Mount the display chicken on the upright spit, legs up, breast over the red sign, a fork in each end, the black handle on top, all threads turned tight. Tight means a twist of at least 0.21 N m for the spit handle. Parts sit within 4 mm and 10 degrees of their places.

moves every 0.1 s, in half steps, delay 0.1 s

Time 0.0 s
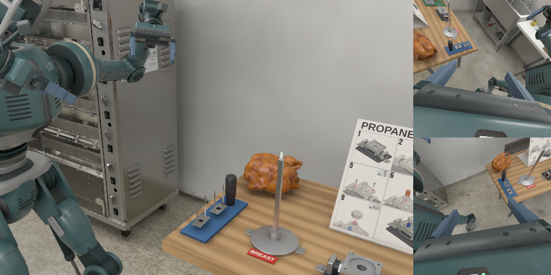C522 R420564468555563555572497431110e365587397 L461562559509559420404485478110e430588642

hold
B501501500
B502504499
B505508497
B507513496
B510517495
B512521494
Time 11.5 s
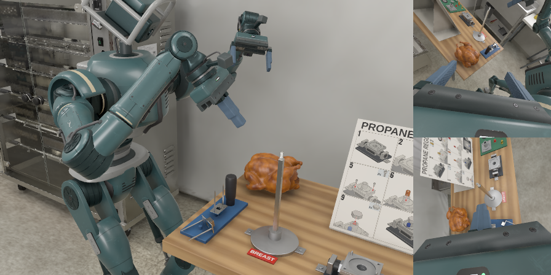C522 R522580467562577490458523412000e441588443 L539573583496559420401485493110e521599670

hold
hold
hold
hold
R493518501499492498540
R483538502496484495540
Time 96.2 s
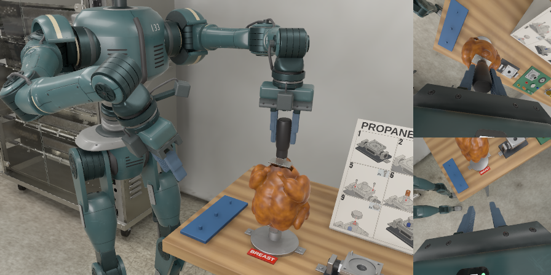C522 R487586419537588528561500421035e411558450 L543589461501600500596499470032e543542536

L500500500500570500500
L500500500501598502500
L500500500501606502500
L500500500501608502500
L498500501501608502500
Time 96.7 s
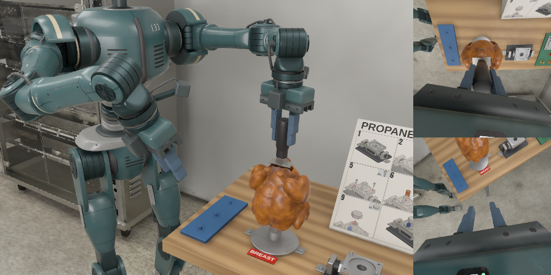C522 R487586419537588528561500421035e411558450 L543589461501600499558499418032e543542536

L498500501503608500500
L498500501503610500500
L498500501503608500500
L500498503503608500500
L500498503504610499500
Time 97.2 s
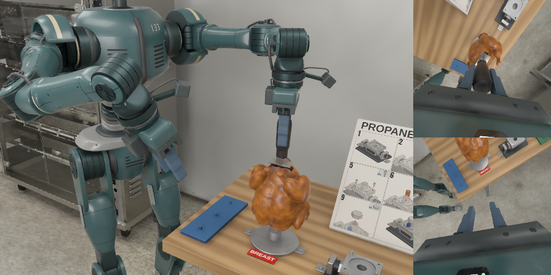C522 R487586419537589528561500421035e411558450 L543589461500600499460499408031e543542537

L500498503504608499500
L500498503504608499500
L500498503504608499500
L500498503502610499500
L501498502502608499500
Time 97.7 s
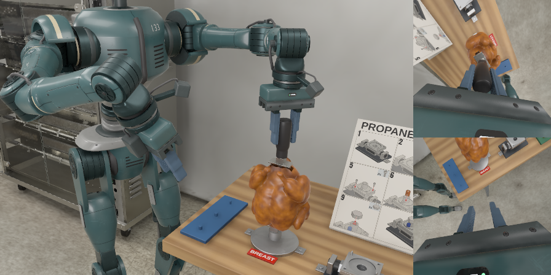C522 R487586419537588528561500421035e411558450 L543589461500600500401500489032e543542536

L501498502502606499500
L501498502502608499500
L501498502502608499500
L501498502502610499500
L501498502502608499500
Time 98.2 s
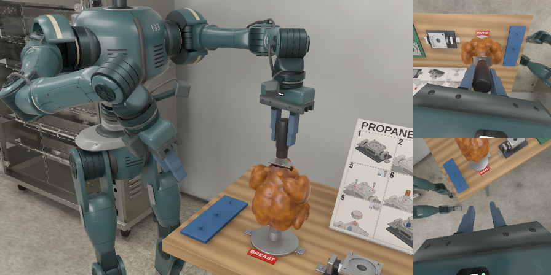C522 R487586419537588528561500421035e411558450 L543589461500600500439500579031e543542536

L501498502503608500500
L501498502503610500500
L501498502503610500500
L501498502503606500500
L501498502503606500500
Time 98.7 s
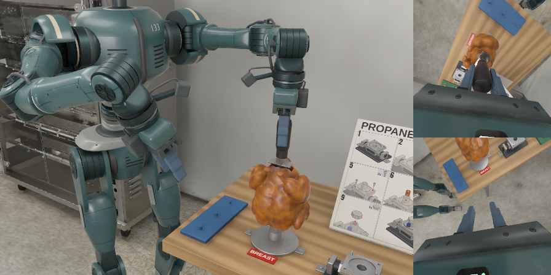C522 R487586419537588528561500421035e411558450 L543589461500600499538501593031e543542536

L501498502503608500500
L501498502503610500500
L501498502504586499500
L501498502503540497500
L501498502502508499500
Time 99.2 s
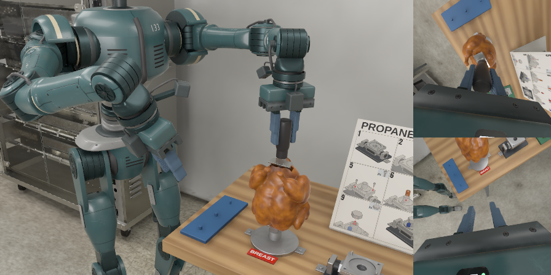C522 R487586419537588528561500421035e411558450 L543589461500600499598500522032e543542536

hold
hold
L501498502502500499510
hold
L500498500
hold
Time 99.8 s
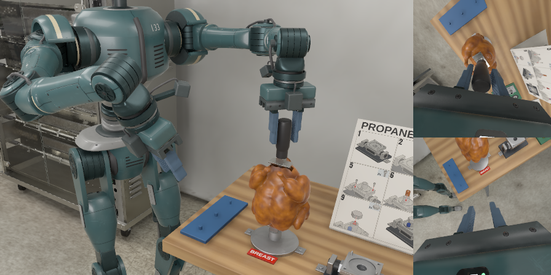C522 R487586419537588528561500421035e411558450 L543589461500600500598500518041e543542536

L499500498500476500500
L500500500499436498500
L498500501499408498500
L500500500500400500500
L500500500500398500500
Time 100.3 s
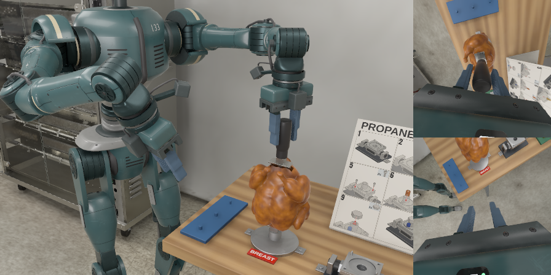C522 R487586419537589528561500421035e411558450 L543588461501600500582499557041e543542536

L500500500499398498500
L500500500499400498500
L500500500498400501500
L500500500498398501500
L500500500499398498500
